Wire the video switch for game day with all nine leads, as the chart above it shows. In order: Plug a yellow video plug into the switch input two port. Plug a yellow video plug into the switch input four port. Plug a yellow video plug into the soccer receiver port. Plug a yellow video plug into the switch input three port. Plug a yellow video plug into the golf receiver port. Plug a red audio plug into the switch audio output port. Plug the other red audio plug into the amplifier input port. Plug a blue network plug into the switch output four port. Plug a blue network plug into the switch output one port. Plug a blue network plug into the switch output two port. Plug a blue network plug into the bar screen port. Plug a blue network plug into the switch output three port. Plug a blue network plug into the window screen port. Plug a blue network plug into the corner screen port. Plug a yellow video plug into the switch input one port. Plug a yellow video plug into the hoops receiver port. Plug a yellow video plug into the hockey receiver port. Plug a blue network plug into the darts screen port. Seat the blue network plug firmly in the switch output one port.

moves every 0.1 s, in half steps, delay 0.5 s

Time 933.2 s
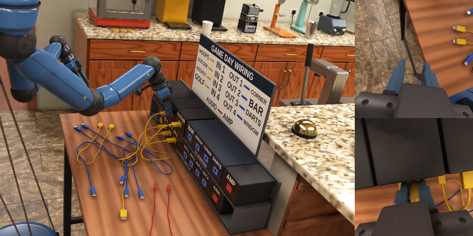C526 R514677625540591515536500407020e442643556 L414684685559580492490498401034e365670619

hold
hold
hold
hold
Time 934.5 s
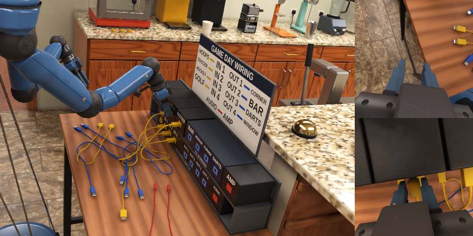C526 R513678625540590515536500407028e441645555 L414685686559581492490498401034e365670619

hold
R500498500500500500497
hold
R500500500500500500497
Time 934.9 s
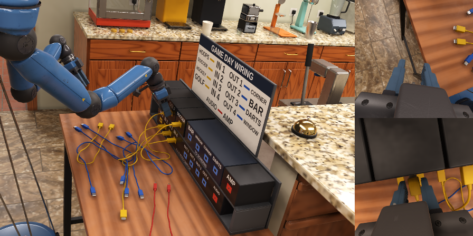C526 R512678624540590515536500407028e441645555 L414685686559581492490498401034e365670619

hold
R500500500500500500497
hold
R500500500500500500497
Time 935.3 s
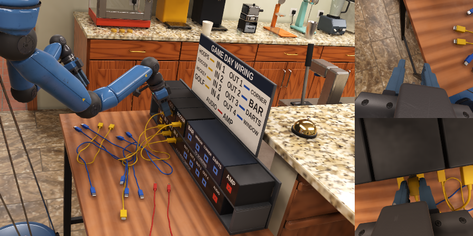C526 R513678624540590515536500407022e441645555 L414685686559581492490498401034e365670619

R500500500500500500497
hold
R500500500500500500497
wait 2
R504500501
R509500504
R513500505
R517500506
R521502508
R524502509
R522500509
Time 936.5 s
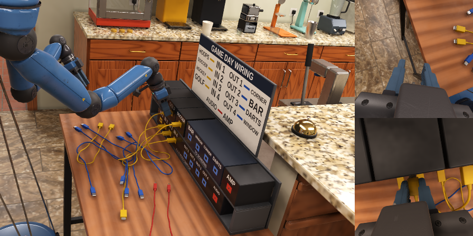C526 R513678624540591515536499407020e441645556 L414685686559581492490498401034e365670619

R522500509
R526500510
R532500512
R535500514
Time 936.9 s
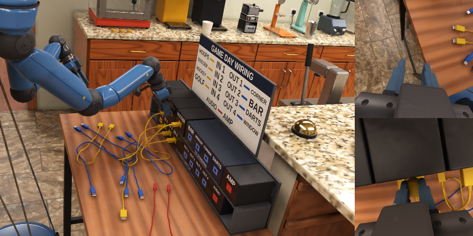C526 R514678625539591514536499407021e442643557 L414684685559580492490498401034e364670619

R507508503500500500500
R507508505500500500500
hold
hold
